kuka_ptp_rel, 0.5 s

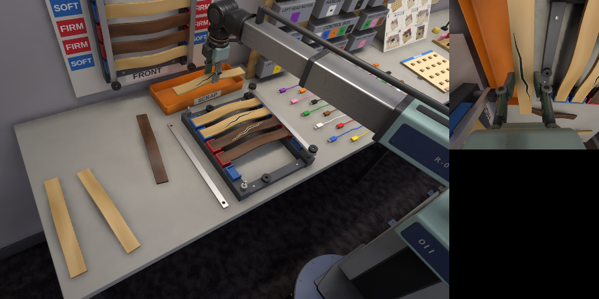R joints 78 89 194 194 -1 -85 100, 233 -844 884, 0 -7 -100, -5 100 -7, 35. Torso joints 638. Base. Camera 726 -148 1517, -43 -47 -77, -84 53 14

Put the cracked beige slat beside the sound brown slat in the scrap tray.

PTP_REL {A1 0.48, A2 -2.18, A3 13.6, A4 13.6, A5 0.16, A6 2.41, A7 -0.65}
GRIP(0.0)
